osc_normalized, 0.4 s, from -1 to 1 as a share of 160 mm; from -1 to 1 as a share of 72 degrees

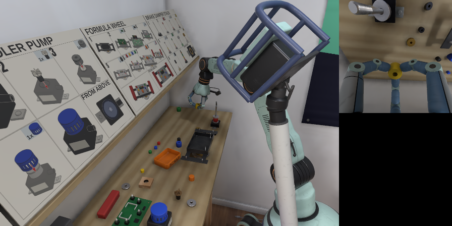R 545 -158 118, 21 7 -97, 9 99 9, 23, tips 0 -21 132, 17 9 132, -16 9 132. Base. Camera -172 880 691, 60 -67 -43, -76 -65 -4

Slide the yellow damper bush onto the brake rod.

[-0.339, -0.276, 0.311, -0.031, 0.107, 0.001, 0.89, 0.000, 0.000, 0.000, 0.000, 0.000, 0.000, 0.000, 0.000, 0.000, 0.000, 0.000, 0.000]
